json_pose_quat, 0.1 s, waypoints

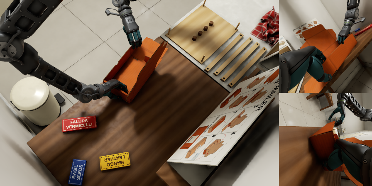R 149 -208 21, 49 38 -78, -51 85 10, 3, tips 16 39 122, 19 57 124, 4 57 124, -12 57 121. L -59 -18 52, 52 -8 -85, -84 13 -53, 45, tips 15 -17 125, 21 -77 126, 4 -77 125, -12 -77 122. Base. Camera 580 -443 1079, -34 27 -90, 53 84 5
{"right": {"position": [0.149, -0.208, 0.021], "rotation": [0.303, -0.238, 0.913, 0.132], "gripper": 0.003, "thumb": [0.016, 0.039, 0.122], "index": [0.019, 0.057, 0.124], "middle": [0.004, 0.057, 0.124], "ring": [-0.012, 0.057, 0.121]}, "left": {"position": [-0.059, -0.018, 0.052], "rotation": [0.179, -0.625, 0.731, -0.207], "gripper": 0.045, "thumb": [0.015, -0.017, 0.125], "index": [0.021, -0.077, 0.126], "middle": [0.004, -0.077, 0.125], "ring": [-0.012, -0.077, 0.122]}, "base": [0.000, 0.000, 0.000]}

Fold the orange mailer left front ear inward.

{"right": {"position": [0.149, -0.208, 0.013], "rotation": [0.327, -0.239, 0.904, 0.133], "gripper": 0.000, "thumb": [0.020, 0.072, 0.104], "index": [0.020, 0.037, 0.115], "middle": [0.005, 0.047, 0.120], "ring": [-0.012, 0.053, 0.120]}, "left": {"position": [-0.026, -0.001, 0.049], "rotation": [0.161, -0.557, 0.784, -0.222], "index": [0.021, -0.076, 0.126], "ring": [-0.012, -0.075, 0.122]}}
